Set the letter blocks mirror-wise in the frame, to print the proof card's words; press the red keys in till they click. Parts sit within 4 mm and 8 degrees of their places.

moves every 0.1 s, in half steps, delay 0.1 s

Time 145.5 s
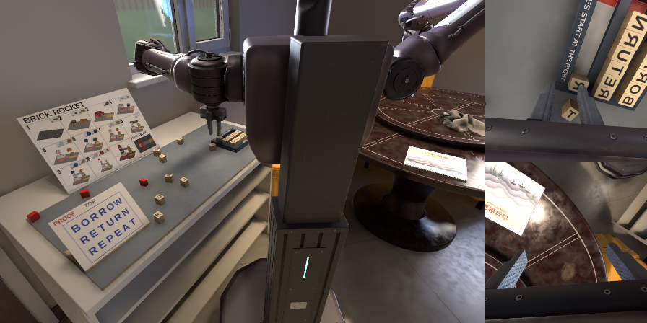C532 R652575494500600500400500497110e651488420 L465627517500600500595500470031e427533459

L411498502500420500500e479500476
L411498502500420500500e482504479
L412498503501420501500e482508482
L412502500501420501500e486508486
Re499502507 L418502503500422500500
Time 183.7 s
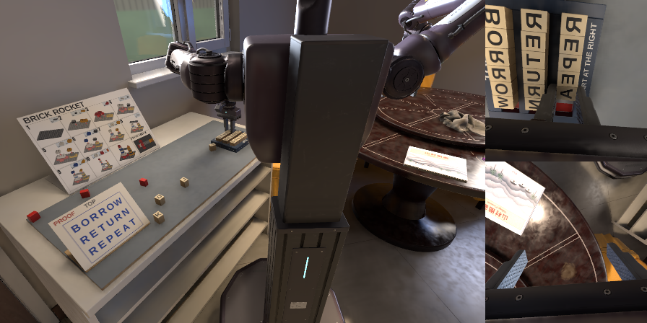C532 R652575494500600500400500497110e651487420 L483633534499600500417500555025e448535474

hold
L499490499
L499474499
L497468497501504499500
L497474494501510499500
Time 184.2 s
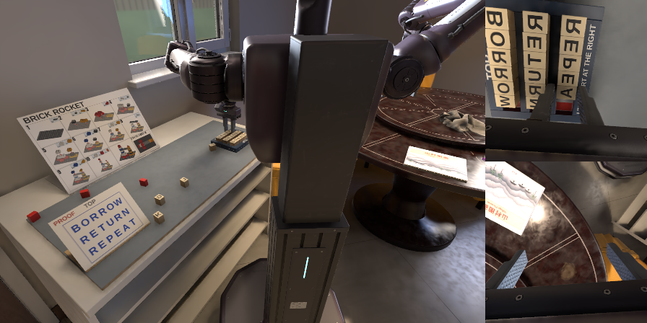C532 R652575494500600500400500497110e651487420 L483631534499600500417500555031e448534474

L491484489500524500507
L487494482500548500500
L480500472500566500500e483478489
L474498460500574500500e475476483
L470498453500578500500e465480476
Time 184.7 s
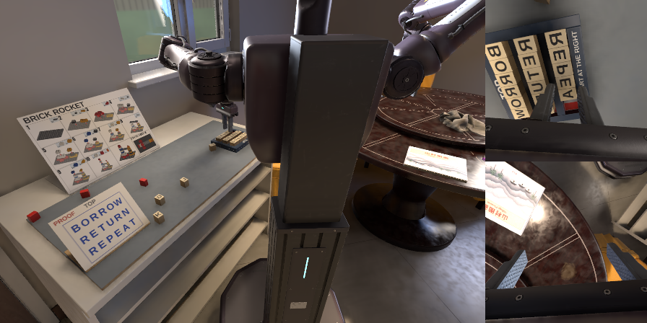C532 R652576494500600500400500497110e651488420 L480628529500600500446500584038e442528470

L467500448500580500500
L465500445500580500500
L466498446500578500500
L466498446500578500500
L467500448500580500500
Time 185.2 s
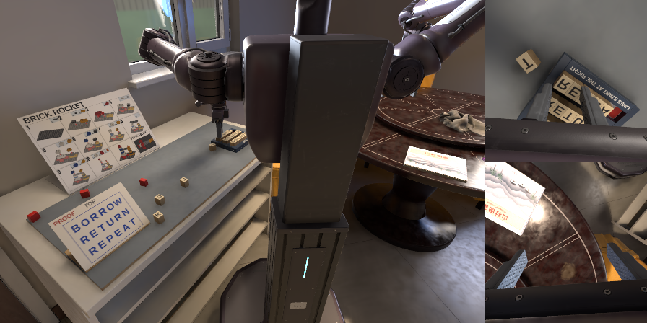C532 R651575494500600500400500497110e651487420 L472627516500600500512500599038e432525462

L470502453500580500500e470498468
L476504462500578500500e472512472
L483508472499566501500e477518480
L487514482499546501500
L493514490500526500500
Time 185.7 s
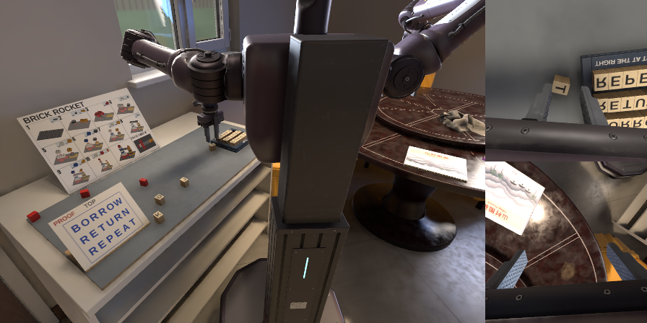C532 R651575494500600500400500497110e651487420 L465628505500600501575500567038e423525453

L499506496500510500500
L500500497
L499498499500500500500
hold
hold
L500512497
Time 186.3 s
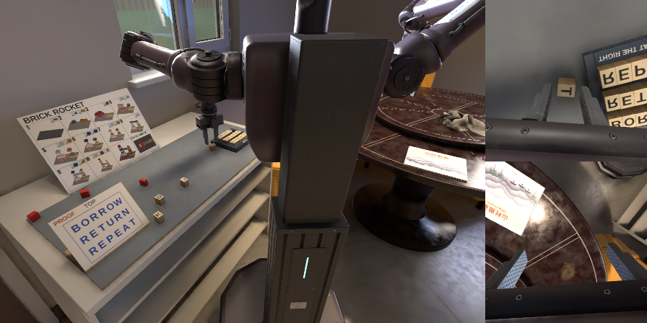C532 R651575494500600500400500497110e651487420 L464630504500600500582500557038e423526453

L501524496
L500526497499498499500
L500518500
L501510499
hold
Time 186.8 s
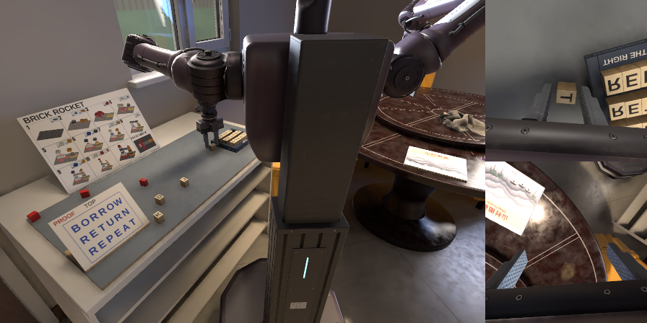C532 R651575494500600500400500497110e651487420 L464636504500600499581500558038e424529455

hold
L499498499501500499462
hold
hold
hold
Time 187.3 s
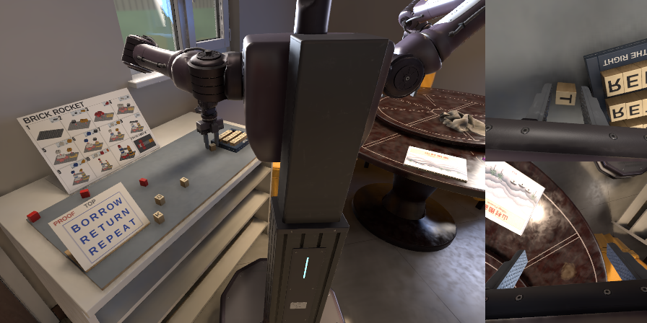C532 R651575494500600500400500497110e651487420 L464636504501600500581499558038e423529454

hold
hold
hold
hold
L500482497
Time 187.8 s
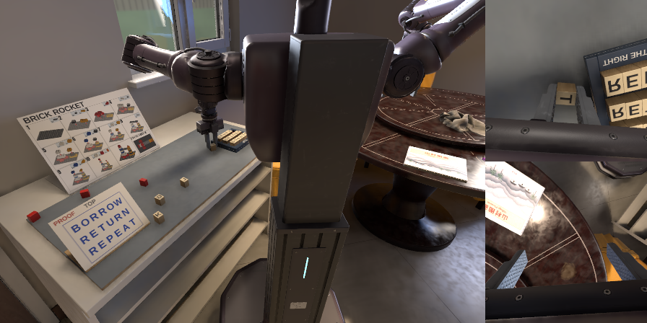C532 R651575494500600500400500497110e651487420 L464636504501600500581499558025e423529454

L500462497
L500448500500504500500
L503444506499510501500
L514462523499526501500e520478520
L528484542500546500500e542478542
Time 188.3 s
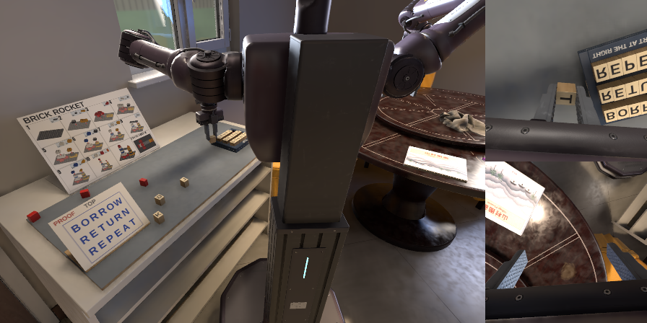C532 R651575494500600500400500497110e651487420 L465625505501600500585500553025e422525452

L540496562500562500500
L548498576500572500500
L551498579501576499500
L551498579503576500500e576510556
L548498573503574500500
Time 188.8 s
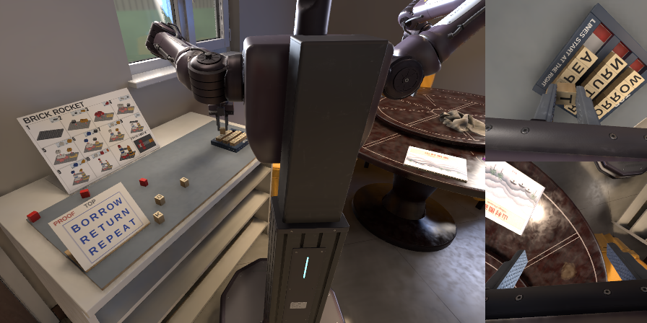C532 R652575494500600500400500497110e651488420 L477624525500600499600500492025e438521467

L544502566500570500500
L530506549500554500500e565516531
L518508530501534499500e538524518
L506506511501516499500e517516508
Le507510504
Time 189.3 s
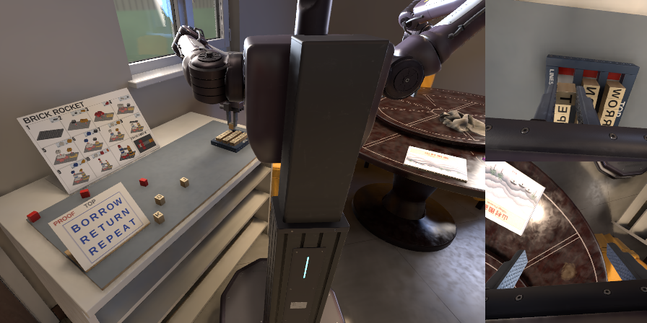C532 R652576494500600500400500497110e651488420 L487625539500600499584499445025e456525477

L497498497
hold
L500500497
L500508497
L500514497501500501500
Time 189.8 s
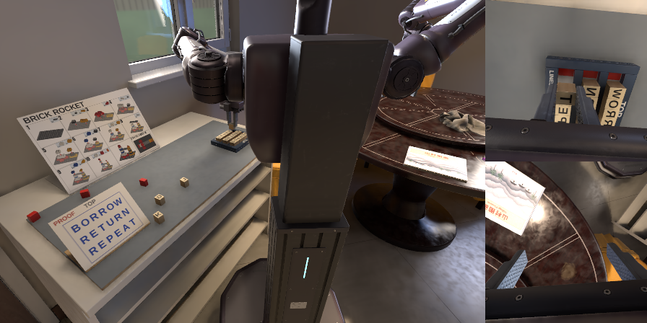C532 R652575494500600500400500497110e651487420 L487626539500600500583500445025e456526477

L499518499
L499518496
L499514496
L497508497501500499500
hold
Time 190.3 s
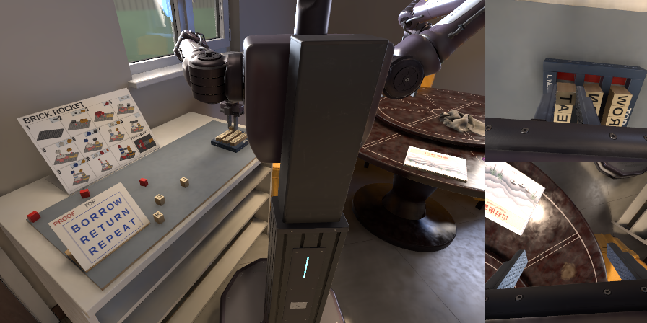C532 R652575494500600500400500497110e651487420 L487630539500600500583500445025e457528477

L496502499
L496506496
L497510494
L497510494
L497508494
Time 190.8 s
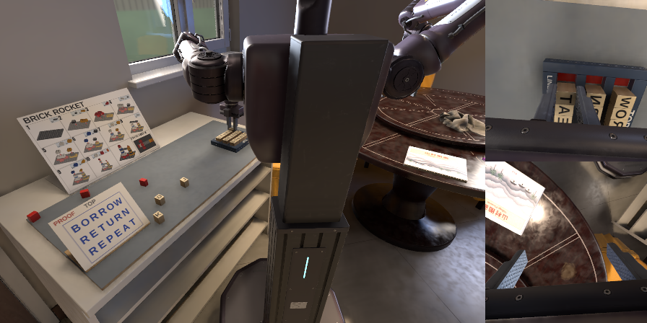C532 R652575494500600500400500497110e651487420 L486633538500600500583500445025e456529477

L497504494
hold
hold
L500500497500500500510
L500500497500500500506
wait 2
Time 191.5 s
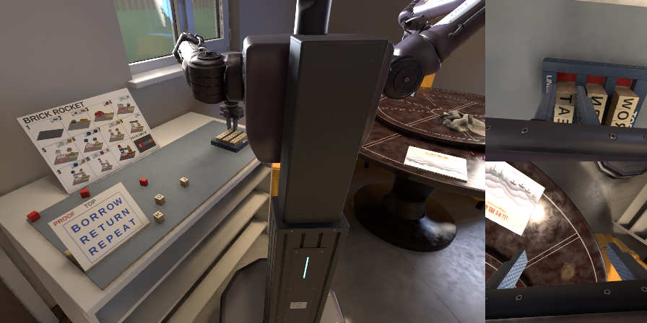C532 R651575494500600500400500497110e651487420 L486633538500600501583501445025e456530477

hold
L497498497
L497488497
L497474497
L496468496
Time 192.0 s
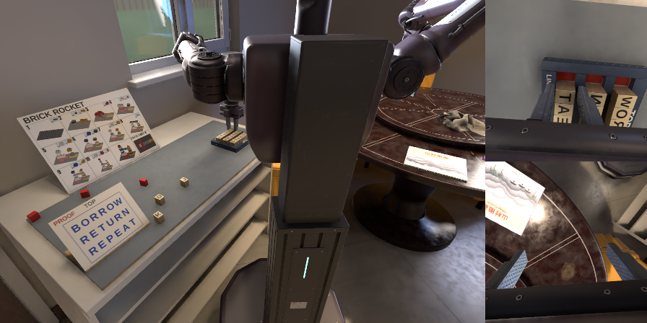C532 R652575494500600500400500497110e651487420 L486632538500600501583500445031e456529477

L493474490
L482484476500500500507
L463494455
L449500435499498499500
L439498422499496499500
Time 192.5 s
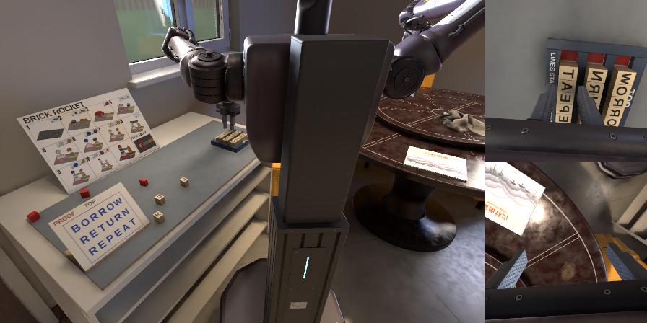C532 R652575494500600500400500497110e651487420 L481627531500600501583500445031e448525474

L435498418500496500500
L436500417500496500500
L438500418500496500500
L435500418500494500500e433512428
L436500417497494500500
